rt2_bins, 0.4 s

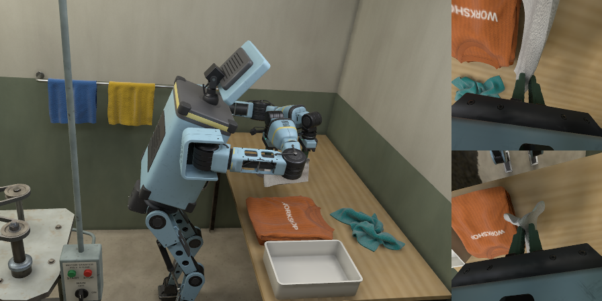R 375 8 1038, 1 0 -100, -2 100 0, 10. L 554 6 1038, 1 0 -100, 0 100 0, 9. Base. Camera -179 -1632 1981, 18 86 -47, 98 -15 11

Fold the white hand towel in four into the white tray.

0 128 128 128 128 128 128 242 128 128 128 128 128 128 245 129 76 128
